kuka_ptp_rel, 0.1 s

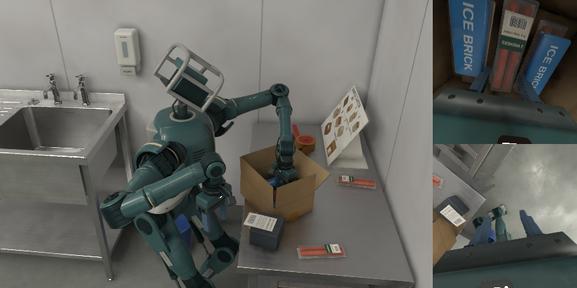R joints 129 76 -101 116 -69 110 58, 343 -348 303, 1 0 -100, -26 -96 0, 62. L joints 103 50 -121 119 -92 68 -57, 383 210 59, -2 0 -100, -83 55 2, 59. Torso joints 370. Base. Camera 806 -1215 1174, -40 76 -52, 89 45 -2

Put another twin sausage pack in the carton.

L: PTP_REL {A1 2.95, A2 0.73, A3 2.30, A4 0.67, A5 3.59, A6 3.40, A7 -0.65}
